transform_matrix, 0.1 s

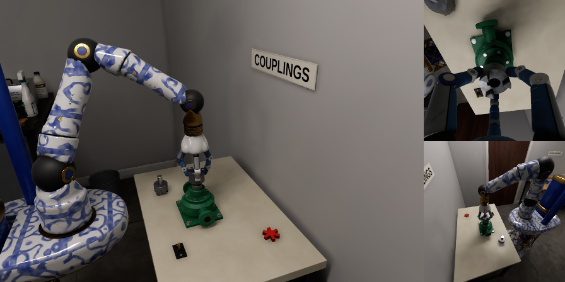R 469 20 970, 0 0 -100, 77 -64 0, 48, tips 0 -31 147, 27 16 146, -29 17 146. Base. Camera 268 -832 1482, 27 87 -41, 95 -31 -3
matrix: 0.637 0.771 -0.003 0.469 0.771 -0.637 0.000 0.020 -0.002 -0.002 -1.000 0.970; gripper: 0.048; thumb: 0.000 -0.031 0.147; index: 0.027 0.016 0.146; middle: -0.029 0.017 0.146
base: 0.000 0.000 0.000

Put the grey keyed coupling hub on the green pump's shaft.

matrix: 0.636 0.771 0.000 0.469 0.771 -0.636 -0.001 0.020 -0.001 0.000 -1.000 0.961; gripper: 0.034; thumb: 0.000 -0.017 0.142; index: 0.012 0.007 0.140; middle: -0.012 0.007 0.140
